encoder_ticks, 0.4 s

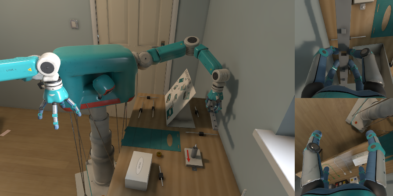R joints 89 65 -61 127 109 -96 4, 337 -199 332, -1 0 -100, 20 98 0, 126, tips 0 -73 123, 72 0 123, 0 72 123, -72 0 123. L joints 34 106 -51 98 -75 71 -75, 344 593 199, 0 -1 -100, 19 -98 0, 30, tips 0 21 122, 23 0 122, 0 -22 123, -22 0 123. Torso joints 460. Base. Camera 1049 -148 780, -79 37 -49, 39 92 5
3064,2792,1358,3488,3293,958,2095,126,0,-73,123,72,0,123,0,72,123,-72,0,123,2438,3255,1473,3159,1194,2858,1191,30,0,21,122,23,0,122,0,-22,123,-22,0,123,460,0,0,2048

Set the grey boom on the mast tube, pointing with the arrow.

3064,2791,1358,3488,3293,958,2095,126,0,-73,123,72,0,123,0,72,123,-72,0,123,2573,3077,1474,3167,1073,2975,1376,15,0,-4,107,-13,0,98,0,15,97,13,0,98,460,0,0,2048
